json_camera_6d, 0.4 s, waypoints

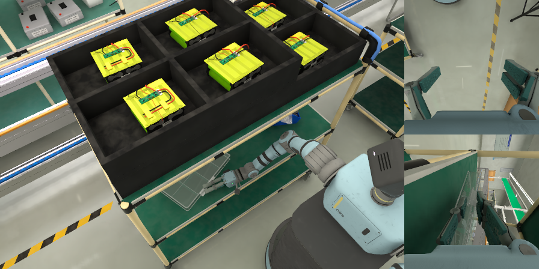R 29 269 1489, -91 41 2, -23 -45 -86, 21. L 245 804 1008, 6 56 82, 54 68 -50, 120. Camera 2032, -6 -56 -82
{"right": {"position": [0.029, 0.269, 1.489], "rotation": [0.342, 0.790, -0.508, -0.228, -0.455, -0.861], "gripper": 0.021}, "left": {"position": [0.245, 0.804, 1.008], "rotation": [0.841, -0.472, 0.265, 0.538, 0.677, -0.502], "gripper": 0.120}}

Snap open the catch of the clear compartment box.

{"right": {"position": [0.029, 0.266, 1.485], "rotation": [0.326, 0.698, -0.637, -0.368, -0.527, -0.766], "gripper": 0.011}, "left": {"position": [0.245, 0.805, 1.008], "rotation": [0.841, -0.472, 0.265, 0.538, 0.677, -0.502], "gripper": 0.120}}
